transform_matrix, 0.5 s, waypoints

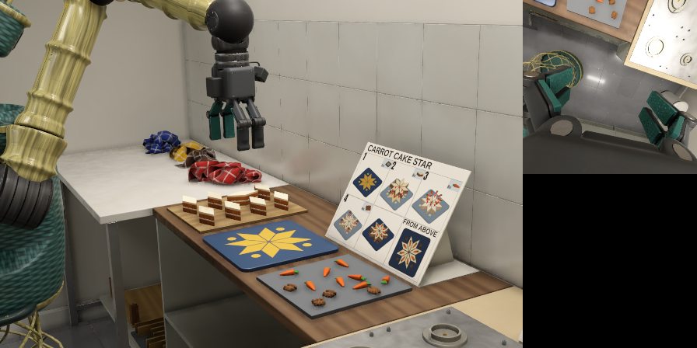R 427 -597 412, 0 0 -100, 0 -100 0, 112. Base. Camera -120 -1754 677, 45 86 -25, 88 -47 -4
matrix: 1.000 0.000 0.001 0.427 0.000 -1.000 0.001 -0.597 0.001 -0.001 -1.000 0.412; gripper: 0.112
base: 0.000 0.000 0.000

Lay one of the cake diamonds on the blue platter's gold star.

matrix: 1.000 0.000 0.001 0.427 0.000 -1.000 0.000 -0.597 0.001 0.000 -1.000 0.414
base: 0.026 0.000 0.021
